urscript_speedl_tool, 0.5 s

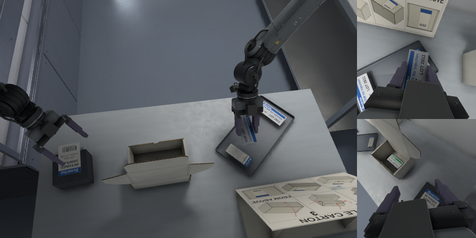R -321 729 271, 55 77 -33, -52 0 -86, 94. L 248 828 375, 11 79 -60, -99 0 -17, 51. Base. Camera 1792, 0 89 45, 100 0 0

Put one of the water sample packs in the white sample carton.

speedl(in_tool([0.000, 0.000, 0.000, 0.00, 0.00, 0.00]), a=5) # right
rq_move(0) # right
speedl(in_tool([0.054, 0.132, 0.010, -0.57, 0.01, 0.73]), a=5) # left
rq_move(132) # left
set_base([0.000, 0.000, 0.000])
